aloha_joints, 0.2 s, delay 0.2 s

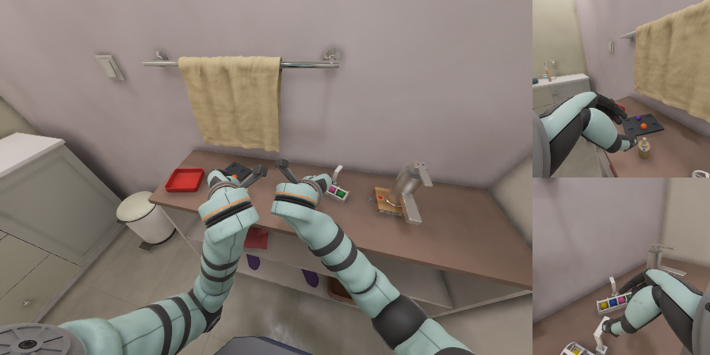R joints 54 -2 -38 103 19 -136 167, 557 21 150, 68 34 -65, 46 -89 3, 34, tips 10 8 105, 13 71 105, 6 37 62. L joints 34 0 -17 141 7 -147 134, 469 212 194, 71 -6 -70, -23 -96 -16, 30, tips 12 -18 104, 18 -60 105, 3 -60 105. Torso joints 181. Base. Camera 185 25 521, 67 23 -70, 27 -96 -6
[0.590, 0.003, -0.293, 2.456, 0.131, -2.564, 2.333, 0.37, 0.012, -0.018, 0.104, 0.018, -0.060, 0.105, 0.003, -0.060, 0.105, 0.934, -0.028, -0.660, 1.792, 0.340, -2.372, 2.906, 0.42, 0.010, 0.008, 0.105, 0.013, 0.071, 0.105, 0.006, 0.037, 0.062, 0.181, 0.000, 0.000, 0.000]

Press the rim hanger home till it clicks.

[0.588, 0.003, -0.293, 2.455, 0.131, -2.563, 2.334, 0.36, 0.012, -0.018, 0.104, 0.018, -0.060, 0.105, 0.003, -0.061, 0.105, 0.938, -0.023, -0.670, 1.826, 0.389, -2.442, 2.947, 0.42, 0.013, 0.008, 0.105, 0.013, 0.072, 0.105, 0.006, 0.037, 0.062, 0.181, 0.000, 0.000, 0.000]
